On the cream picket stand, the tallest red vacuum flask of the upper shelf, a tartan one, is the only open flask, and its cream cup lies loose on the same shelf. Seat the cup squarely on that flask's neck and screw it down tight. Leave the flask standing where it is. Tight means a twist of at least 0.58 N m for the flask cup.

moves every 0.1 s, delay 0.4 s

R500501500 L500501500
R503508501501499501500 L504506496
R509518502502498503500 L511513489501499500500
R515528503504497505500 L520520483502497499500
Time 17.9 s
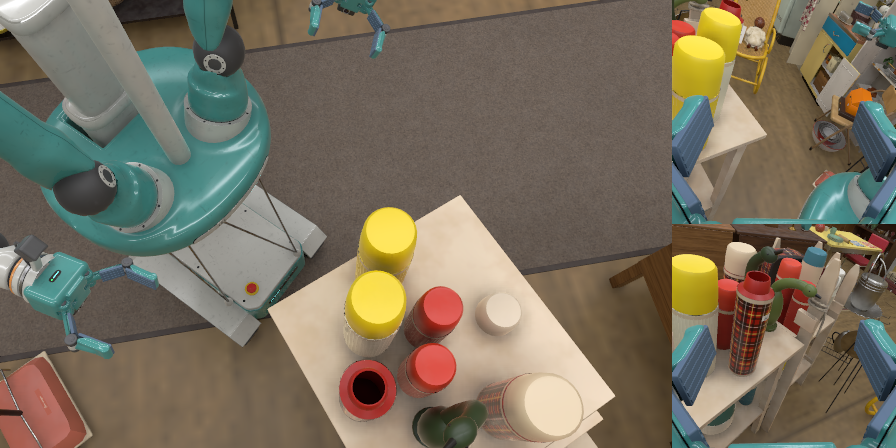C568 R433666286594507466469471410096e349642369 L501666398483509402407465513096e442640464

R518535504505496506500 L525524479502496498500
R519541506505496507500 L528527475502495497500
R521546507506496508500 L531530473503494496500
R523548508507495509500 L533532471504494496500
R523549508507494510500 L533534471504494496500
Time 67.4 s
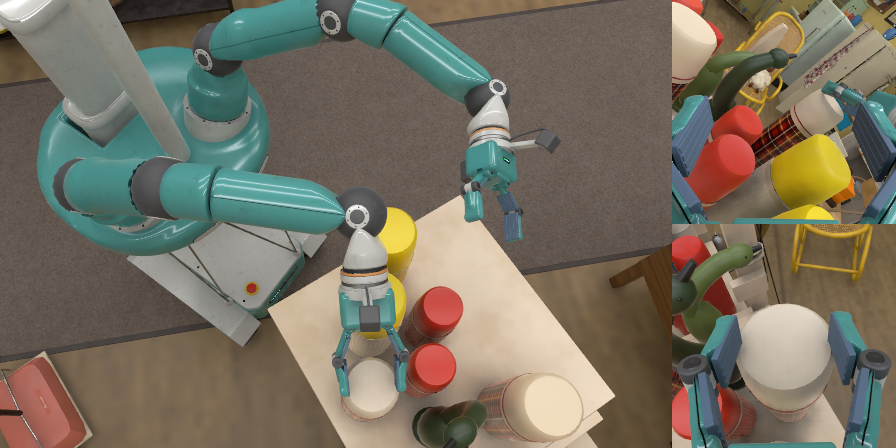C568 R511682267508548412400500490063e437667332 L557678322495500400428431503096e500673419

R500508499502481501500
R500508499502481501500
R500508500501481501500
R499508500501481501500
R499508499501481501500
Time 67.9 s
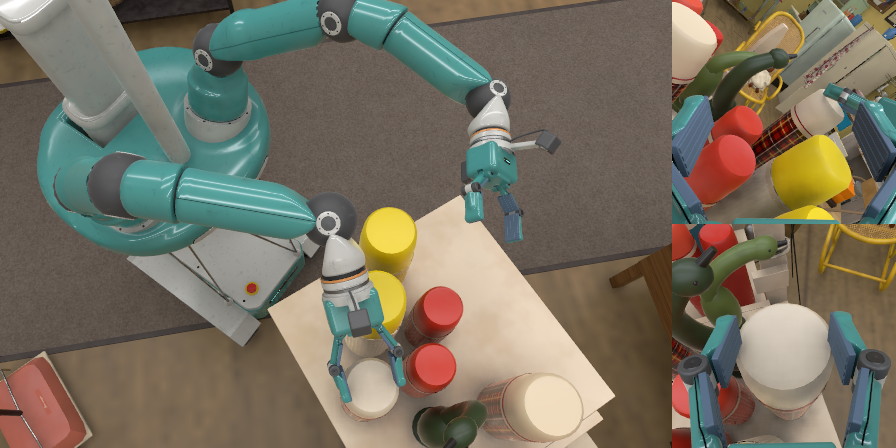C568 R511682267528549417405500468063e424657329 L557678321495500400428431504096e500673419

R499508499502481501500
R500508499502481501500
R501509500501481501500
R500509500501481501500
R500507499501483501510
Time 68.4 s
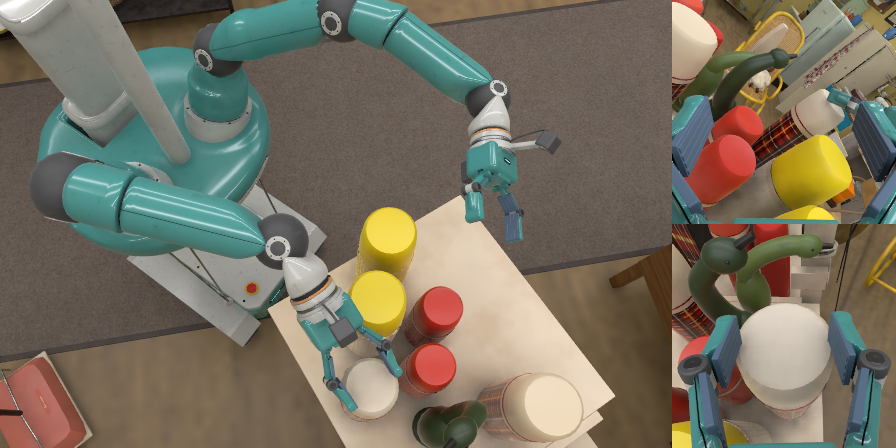C568 R510682267554549431421500439063e410650325 L557678322495500400428431503096e500673419

R499501499501489501504
R500496499
R500494500
hold
hold
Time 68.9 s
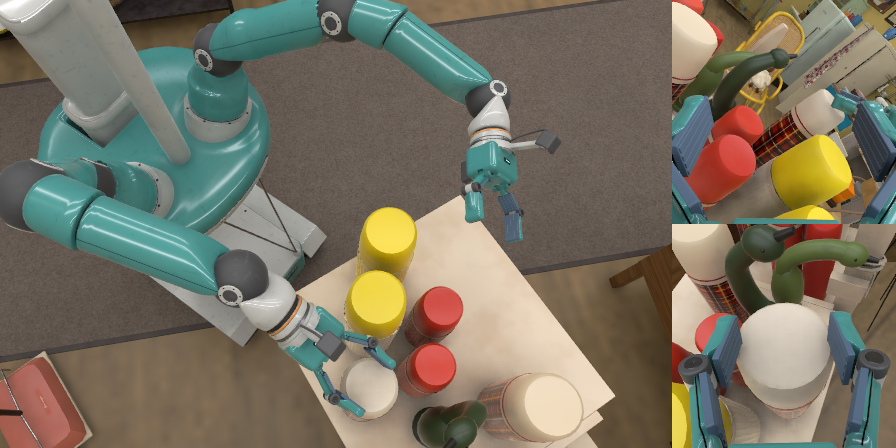C568 R510682267573549452445500416063e401649321 L557678322495500400428431503096e500673419

hold
R500501501500500500495
hold
R499502501
hold
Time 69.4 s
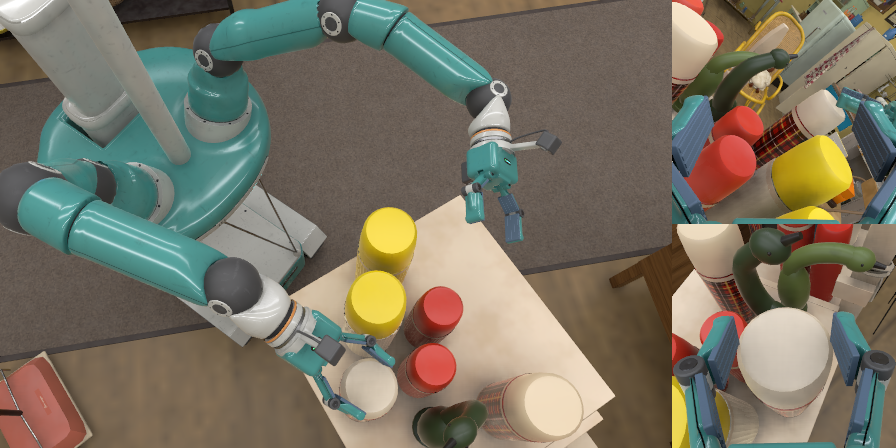C568 R510680267574550456448500414067e401649321 L557678321495500400428431503096e500673419

R499501500
hold
hold
hold
R499503501
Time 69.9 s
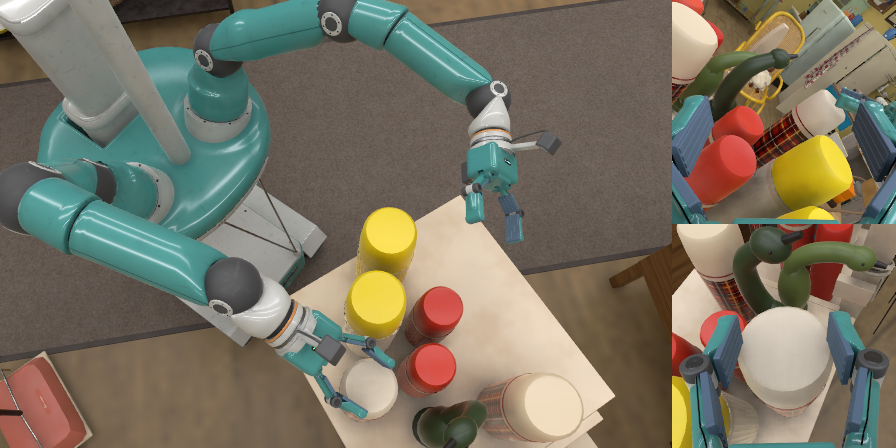C568 R510680267574550456448500414062e401649321 L557679321495500400428431503096e500673419

R499506502
R499510501
R500512500
R500512500
hold
hold
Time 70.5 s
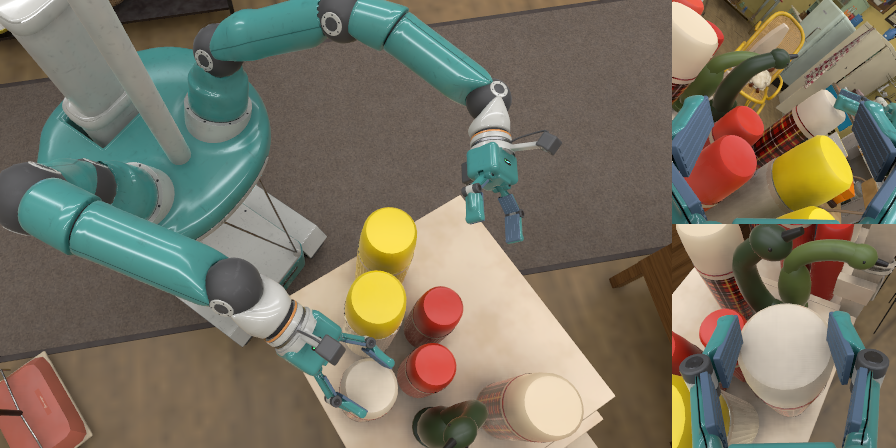C568 R510682267574550456449500414062e400649320 L557679321495500400428431503096e500673419

R501514500
R501517499502501502500
R501518500502507502500
R501517499502513503500
R502517500503511503500
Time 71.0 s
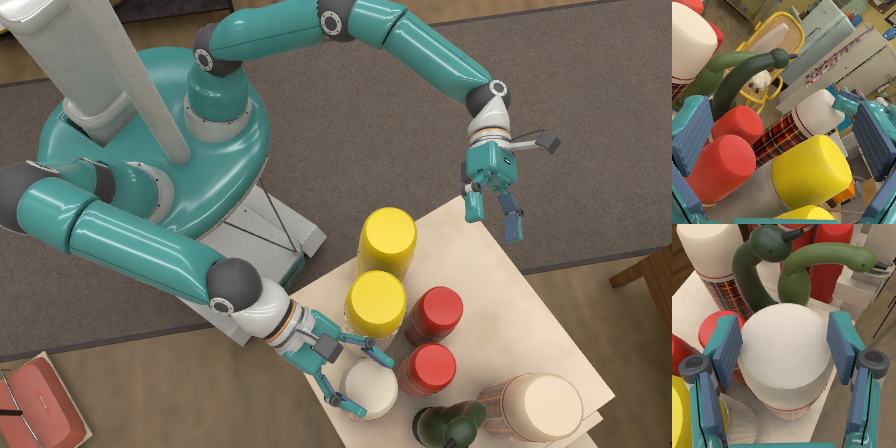C568 R510682267575548455449500414062e400649320 L557678322495500400428431503096e500673419

R502517500503507502500
R502517499503509502500
R502517499503514502500
R502517500503512502500
R502517500503507502500
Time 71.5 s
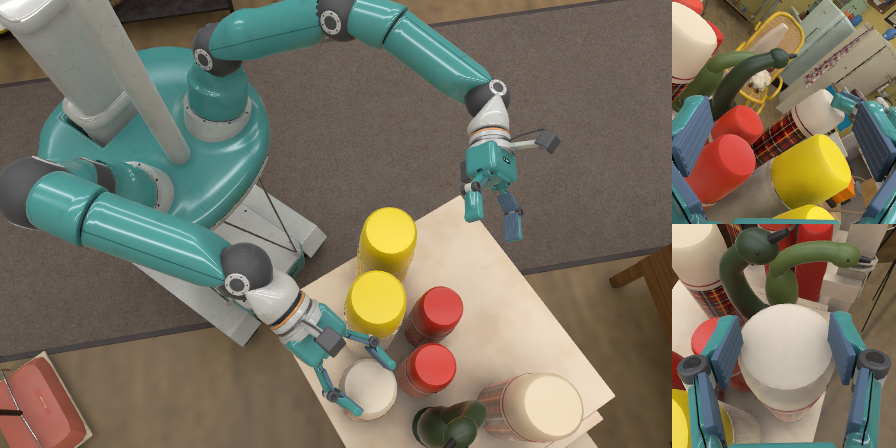C568 R510682267569547446438500421063e402649322 L557678322495500400428431503096e500673419

R502517499503509502500
R503517499503514502500
R503517500504511502500
R502517500504506502500
R502517499503509502500
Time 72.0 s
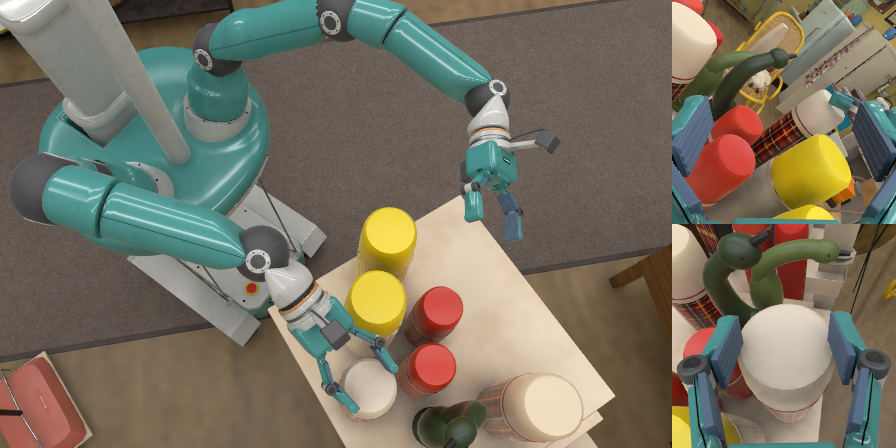C568 R510682267560547435427500432063e406649324 L557678322495500400428431503096e500673419

R503517499503514501500
R503517500503512501500
R503517499504507501500
R502517498504509501500
R502517499504513501500
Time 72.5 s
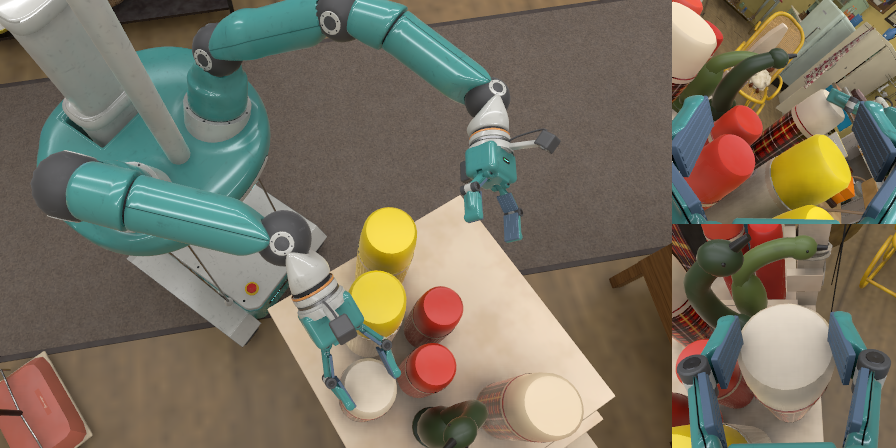C568 R510682267547547426416499446063e412651325 L557678322495500400428431503096e500673419

R503517500503511501500
R503517500503507501500
R503517499503509501500
R503517499504514501500
R503517500504511500500
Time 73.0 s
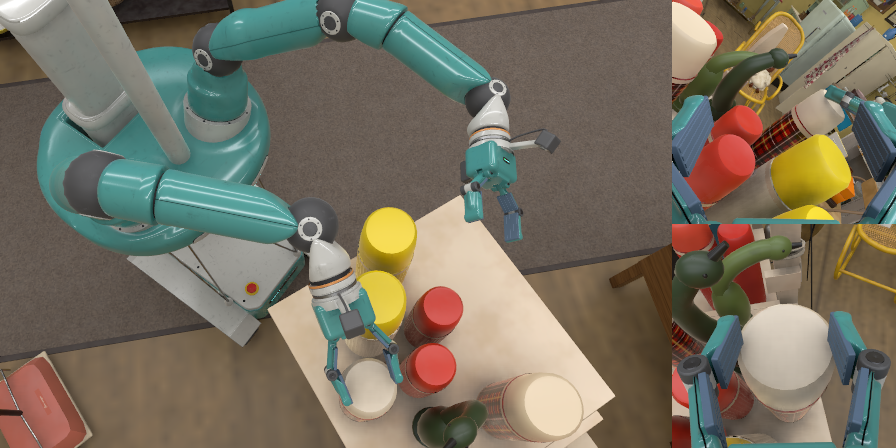C568 R510682267533547418407500462063e420654328 L557678322495500400428431503096e500673419

R503517499503506500500
R503516499503509500500
R503516499503514500500
R504517500503511500500
hold
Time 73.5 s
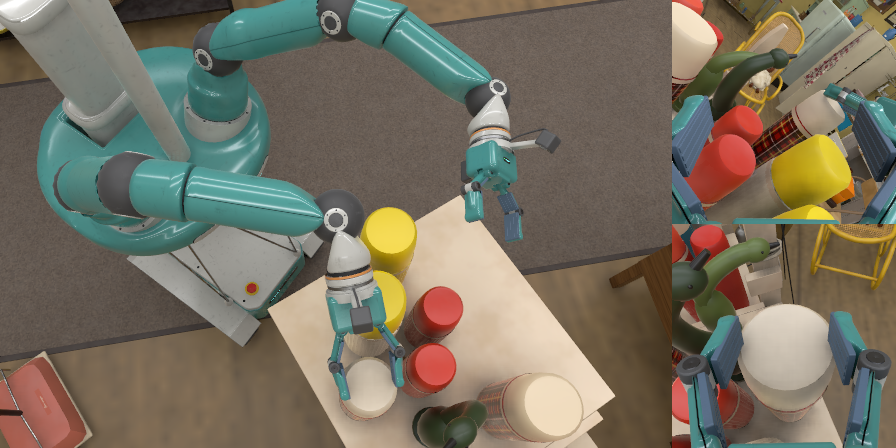C568 R510682268520547414403500477063e428659330 L557678322495500400428431503096e500673419

hold
R503517499504501500500
hold
hold
R501512499
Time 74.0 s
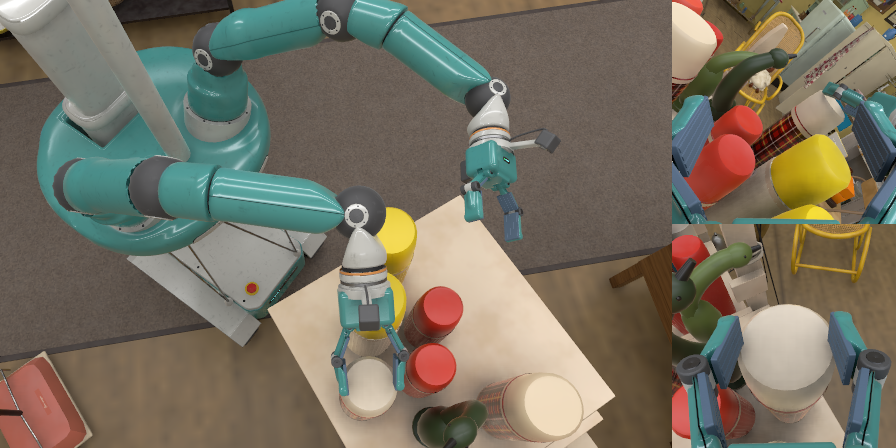C568 R510682268509547412400500490063e436666332 L557678322495500400428431503096e500673419

R500508499503500500500
R500507499503494500500
R500507499502487500500
R500507500502482500500
R500507500502481500500
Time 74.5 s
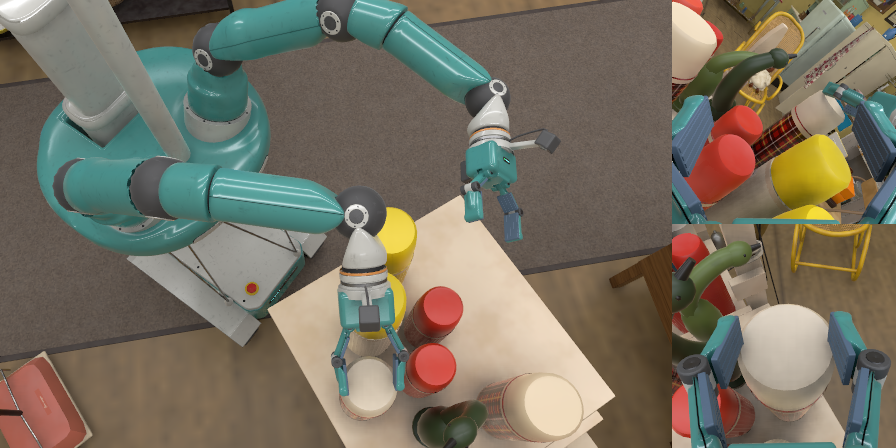C568 R510682268508548413400500490063e436666332 L557678322495500400428431503096e500673419

R500507500502481500500
R500508500501482500500
R500508500501481500500
R500508500501481501500
R500508499502481501500
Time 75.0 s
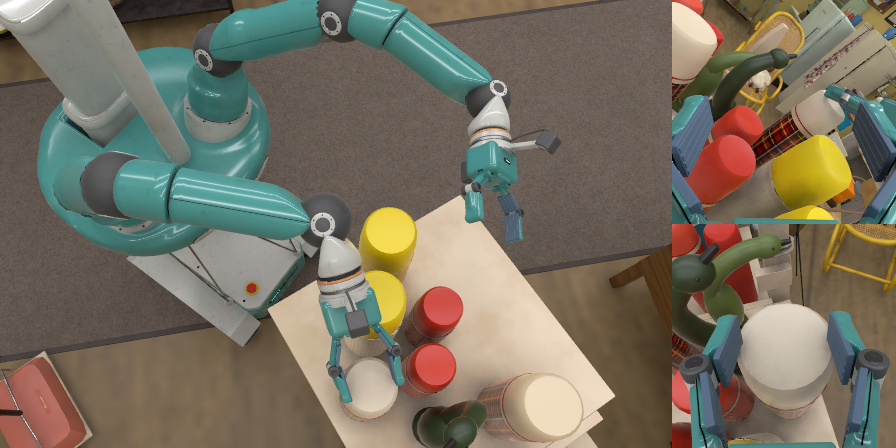C568 R510682267530549418406500465062e424657329 L557678321495500400428431503096e500673419

R500508499502481501500
R500508500501481501500
R500508500501481501500
R499508499502482501500
R499507499501483501505
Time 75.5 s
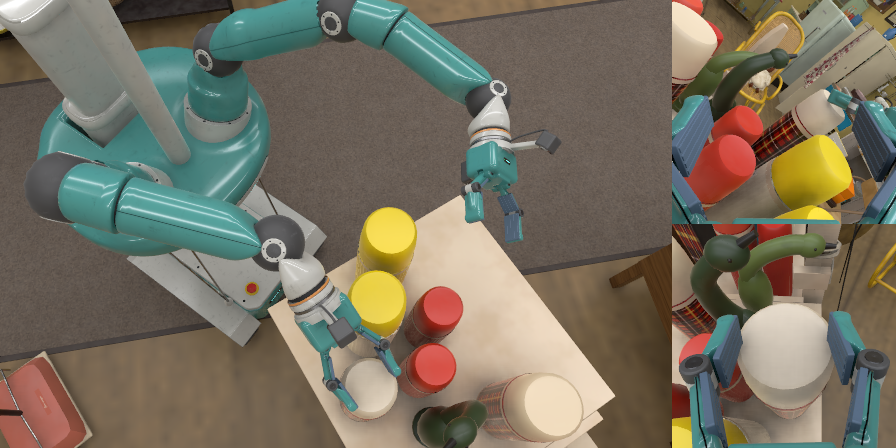C568 R510682267555549433423500436062e410650325 L557678321495500400428431503096e500673419

R500501499501489500500
R500495500501495500500
R500494501
R499496501500499500500
hold
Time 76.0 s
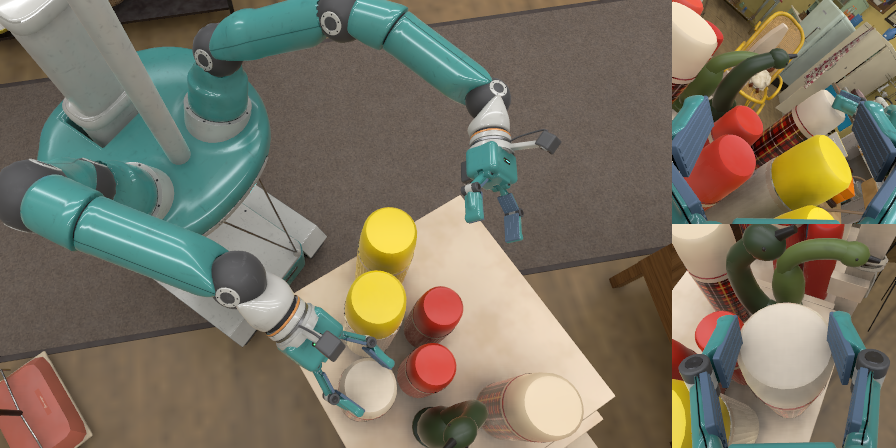C568 R510682267573549453446500416062e401649321 L557678321495500400428431503096e500673419

R499501500
hold
R499501501500500500495
R499501501
hold
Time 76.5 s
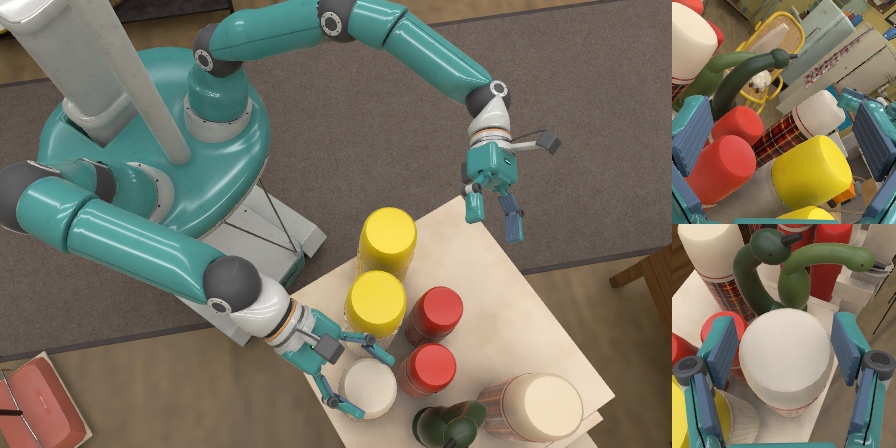C568 R510680267574550455448500414067e400649321 L557678321495500400428431503096e500673419

hold
hold
hold
R498503500
R498506500
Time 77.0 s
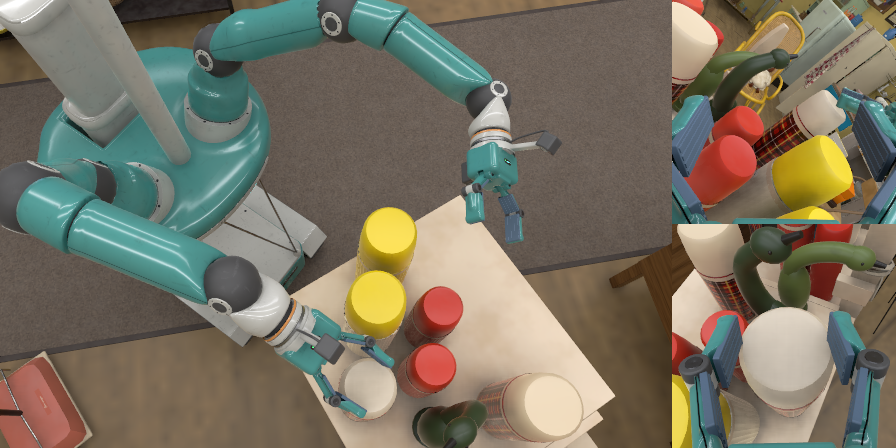C568 R510680267574550455448500414062e400649321 L557679321495500400428431503096e500673419

R499510500
R500513500
R500511500
hold
hold
R501514500
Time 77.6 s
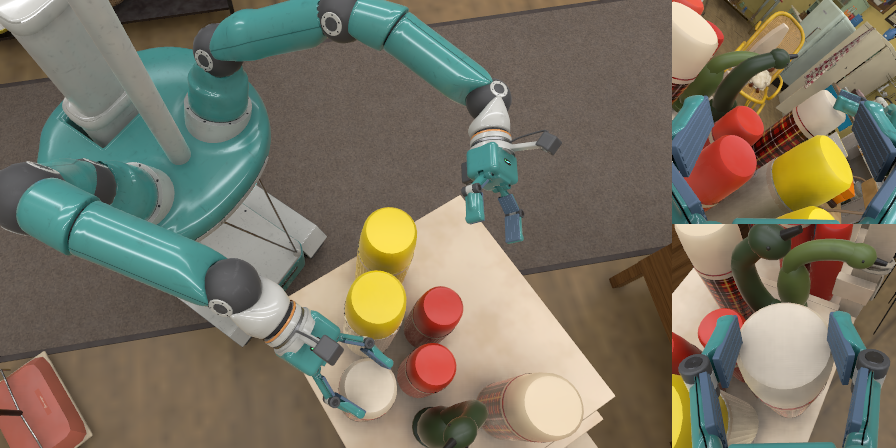C568 R510682267575549455448500414063e400649320 L557678321495500400428431503096e500673419

R501517500501501502500
R501518500502507503500
R501518500502513503500
R502517500502511503500
R502517499502506503500
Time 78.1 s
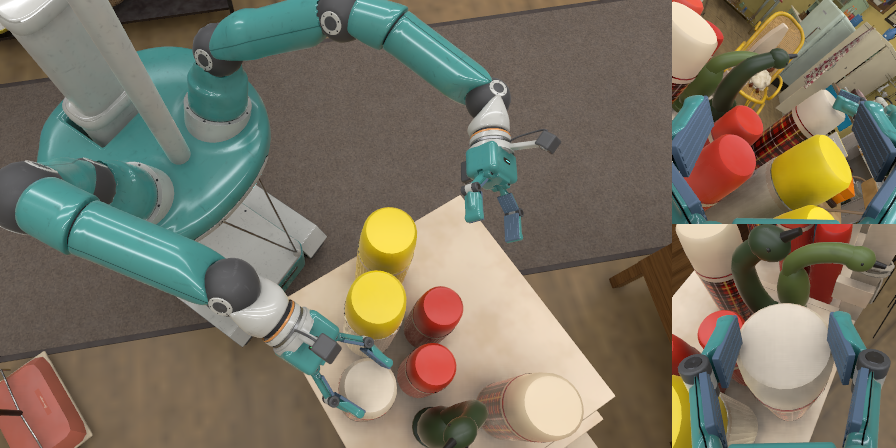C568 R509682267575548454448500414063e400649320 L557678322495500400428431503096e500673419

R502517499503509503500
R502517498503514502500
R503517499502512502500
R502517499503507502500
R502517499503509502500
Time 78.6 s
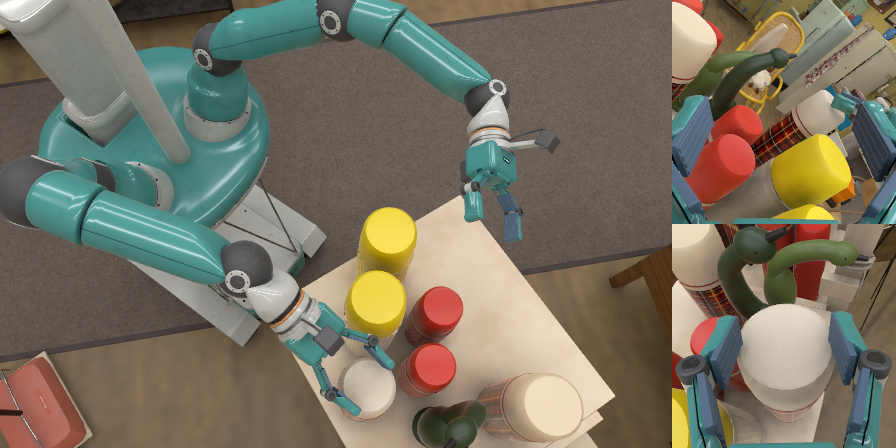C568 R509682267568547444437500422064e402649322 L557678322495500400428431503096e500673419

R502517499503514502500
R502517500503511502500
R503517499503506502500
R503517499503509502500
R503517499503514502500
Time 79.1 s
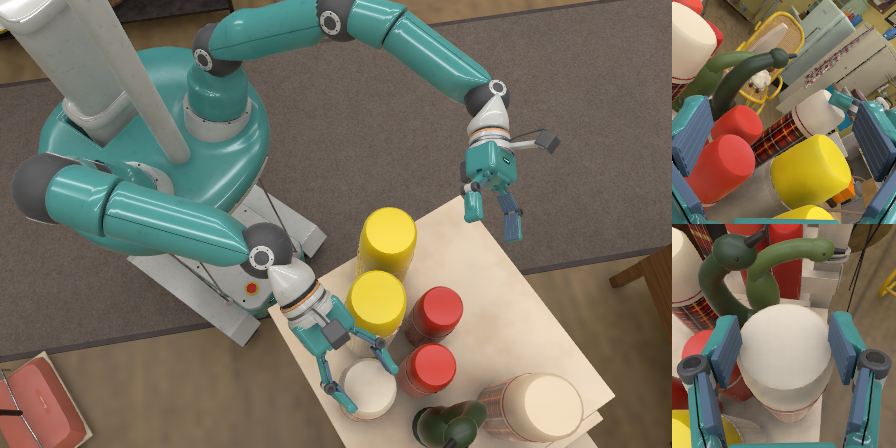C568 R510682267557547433424500435064e407649324 L557678322495500400428431503096e500673419

R503517499503511502500
R502517499503506502497
R502516498503509501500
R502516498503515501500
R502517499503512502500
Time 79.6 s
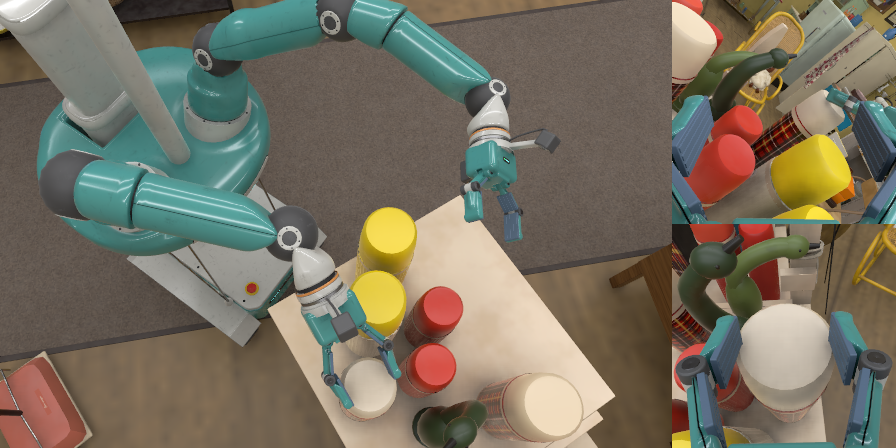C568 R510682267544547423413500450064e414652326 L557678322495500400428431503096e500673419

R502517500503507502500
R502517499503509501500
R502517499503514501500
R503517500504511501500
R503517500504507501500
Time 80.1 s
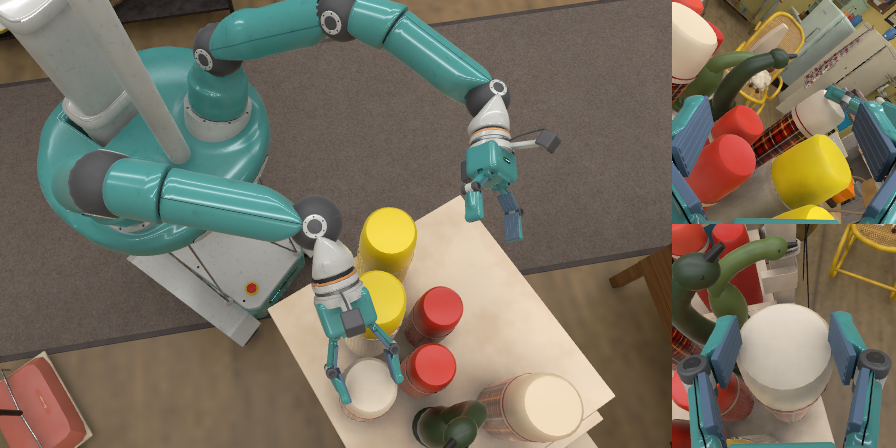C568 R510682267532547418407500464064e421655328 L557678322495500400428431503096e500673419

R503516499503509501500
R503516499503514501500
R503517499503511501500
hold
hold
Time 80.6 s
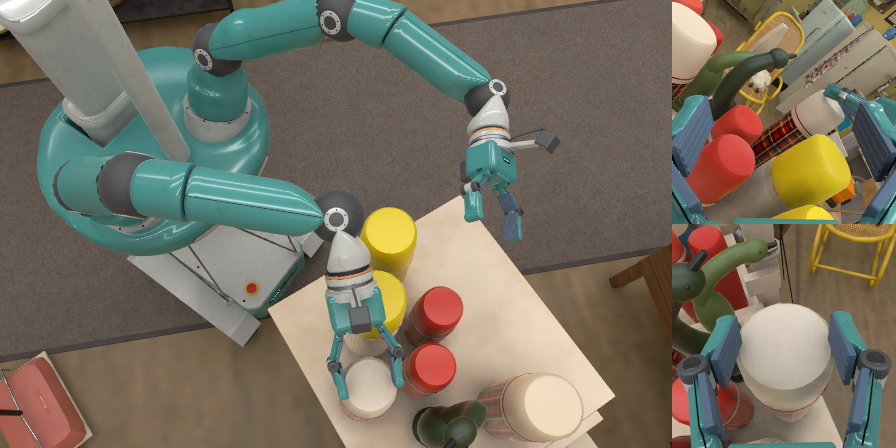C568 R510682268518548414402500479064e428660330 L557678322495500400428431503096e500673419

hold
hold
R501512499
R500508499503500500500
R500507499503494500500
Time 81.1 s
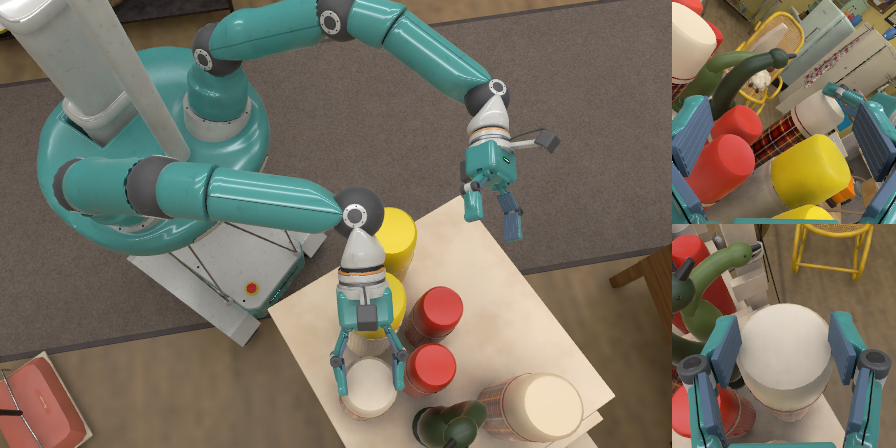C568 R510682268509547412401500490064e436666332 L557678322495500400428431503096e500673419

R500507498502487501500
R499507499502483501500
R499507500502483500500
R499507500502483501500
R500507500501482501500
R500508499501481501500
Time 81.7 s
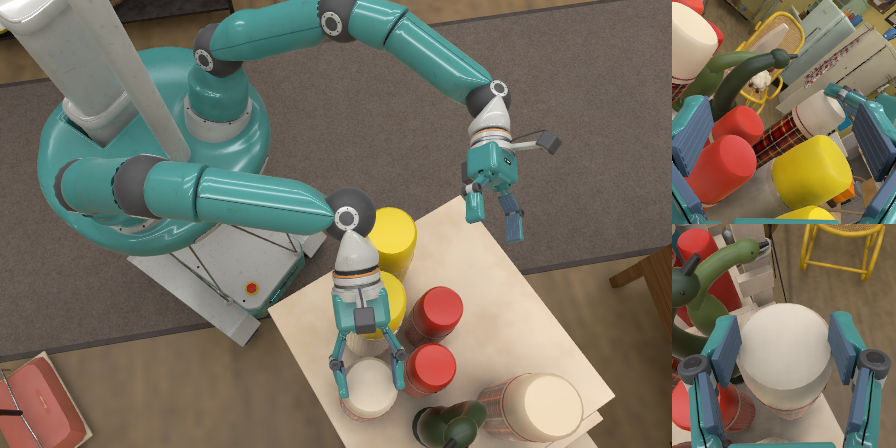C568 R510682267516549414402500481063e430661330 L557678321495500400428431503096e500673419

R499508499501482501500
R499508500501482501500
R500507500501483501504
R499501500501489501500
R497495502501495501511 L499500498500500500466
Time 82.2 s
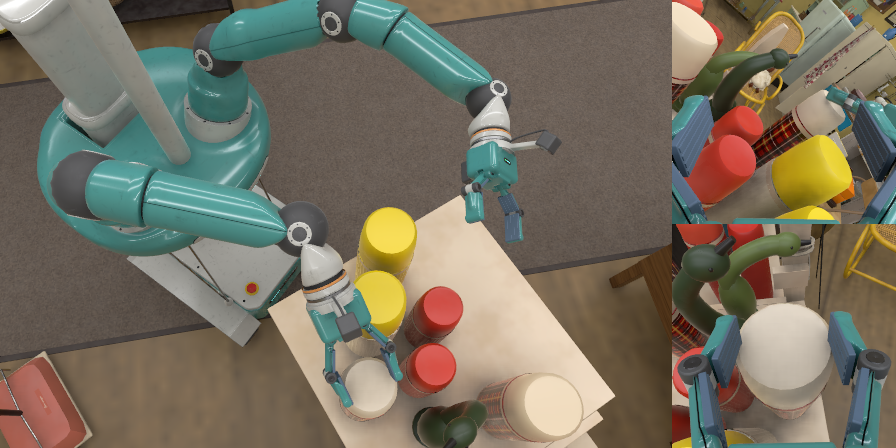C568 R510682267542549424413500452063e415652327 L557678321495500400428431503096e500673419

R490493509501497500500 L494494493502500498500
R482495517501495499524 L487487486504500496500
R479501516501491498500 L480486479506499492500
R482506510501486497500 L477491474509499489500
R486512504501483496500 L474496469510499488500
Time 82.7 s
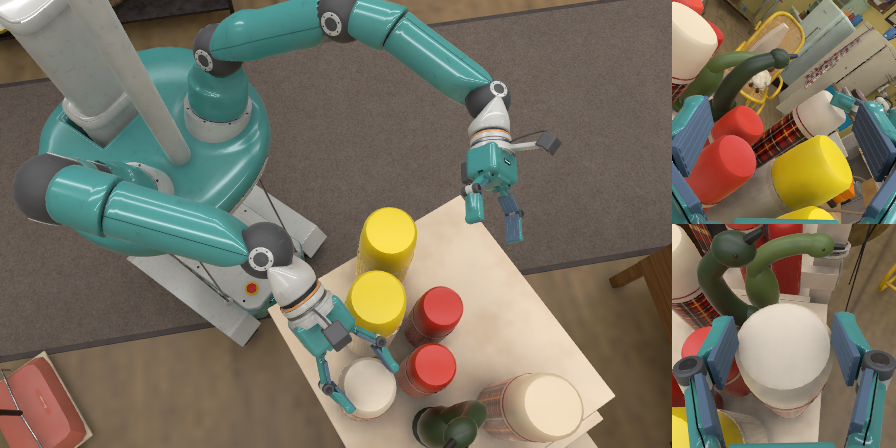C568 R509681267558550435426500433072e406649324 L557679321495500400428431503096e500673419

R488514501500483495500 L472498467510499487500
R491512499499488495500 L477499475507499490500
R494509499500493496500 L485499485504499494500
R497509500500495498500 L490500491503499496500
R497509500499495498500 L490500490503500496500
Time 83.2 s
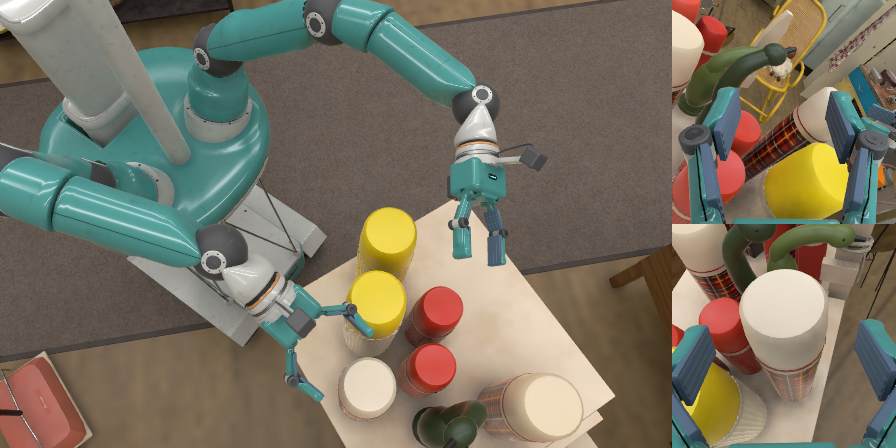C568 R501682273571548449440504420096e391645325 L548673309497514401418442495062e494668413

R495510499500494498500 L489500489502500496500
R495511501501494499500 L489501489502500496500
R495510499499495498500 L488501489502500496500
R493518495498493496500 L482501483503499494500
R491529493497490493500 L474502475505499491500
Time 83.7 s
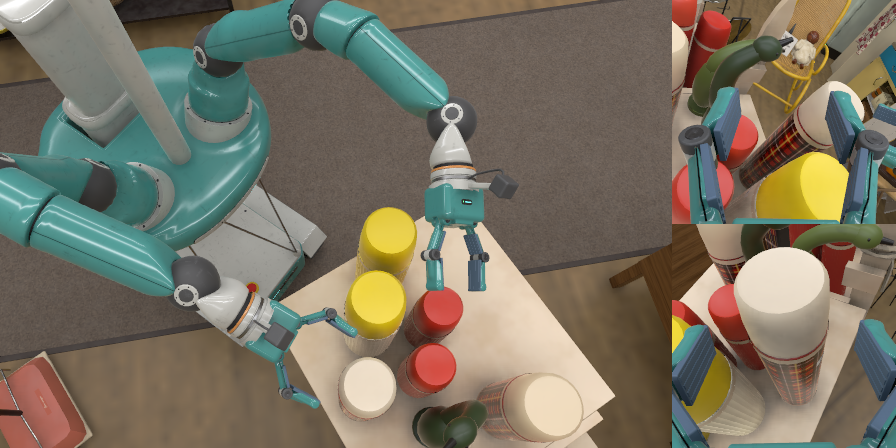C568 R498687272581542460453506412096e386645323 L539672300501523403412454489062e489665408

R490537493497488491500 L468503469506499488500
R491539494496487490500 L466505466505498486500
R492538495495487489500 L466506468505498485500
R492535495494488488500 L468507471505499485500
R493530497495490488500 L473507475503499486500
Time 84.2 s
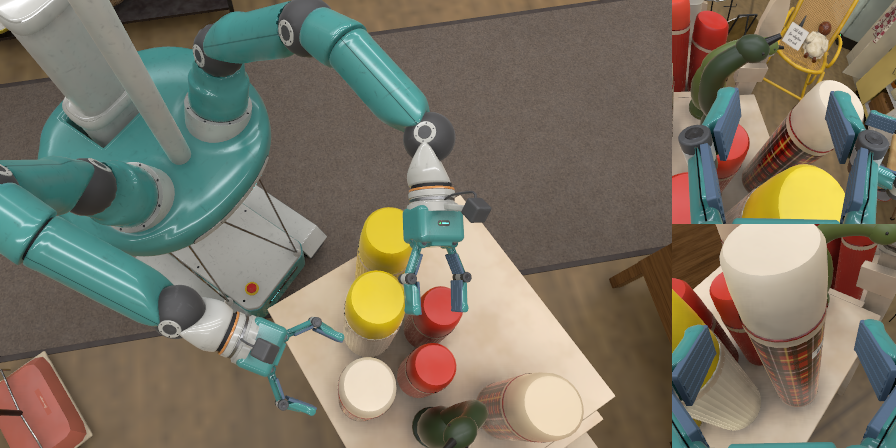C568 R495695271589536471466507406096e385646319 L531673291504528404408464486062e484664403

R495526499496492489500 L478510479502499488500
R499522500496494490500 L483511483501500492500
R503519501497496492500 L489512487501500495500
R505514501498498495500 L495511492
R503507501 L498505498500500499500
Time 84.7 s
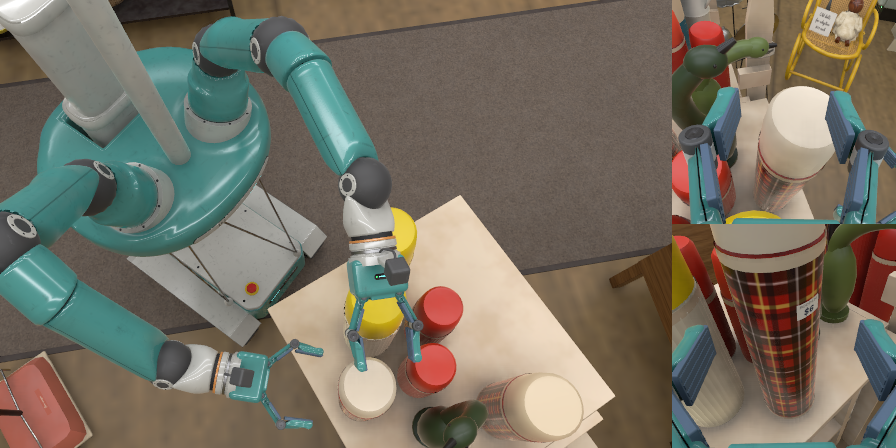C568 R491714268598516489488503401096e390657305 L514676274515534407402491481062e474663392

hold
hold
hold
R511502500 L500502500
R522503499
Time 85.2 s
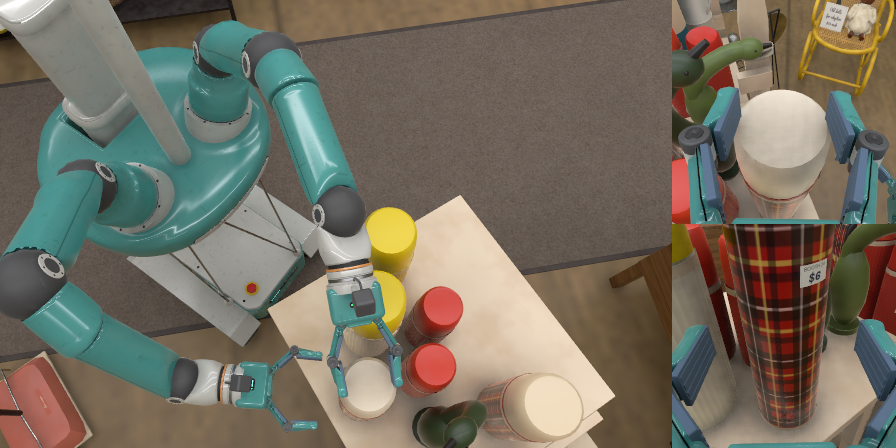C568 R492722267600504495495500400096e395666297 L510680268518534408402500481062e472665388

R530504499
R531503499
R529503499
R525503499
R520502499
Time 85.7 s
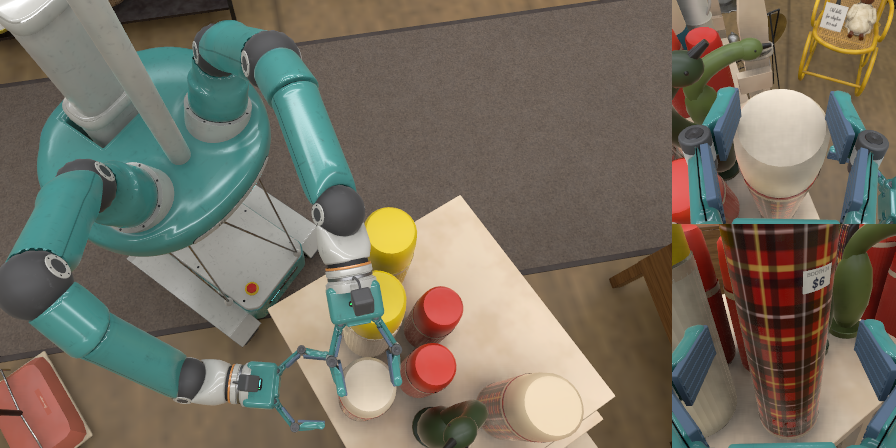C568 R496723267600504495495500400096e398667296 L509680268518534408402500481062e472665388

R514502499
R507501500
hold
hold
R499500501500500500478
